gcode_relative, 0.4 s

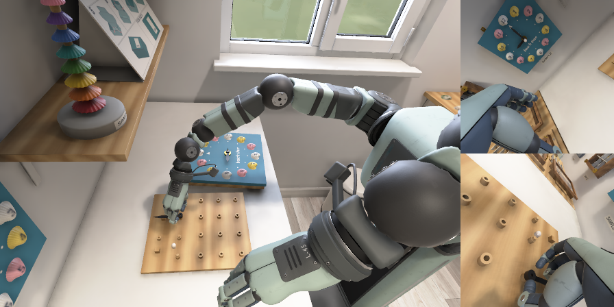R 638 -140 25, 0 0 -100, 50 87 0, 12, tips 14 23 91, 14 57 91, 6 37 62, -9 34 55. L 527 194 334, 0 0 -100, -100 0 0, 81, tips 13 10 103, 18 -89 104, 3 -89 105, -11 -90 102. Base. Camera 615 303 672, -19 -72 -67, -98 19 7

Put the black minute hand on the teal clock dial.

T1 G91 G1 X0.6 Y0.2 Z-4.8 A0.0 B0.0 C0.0 S11.6
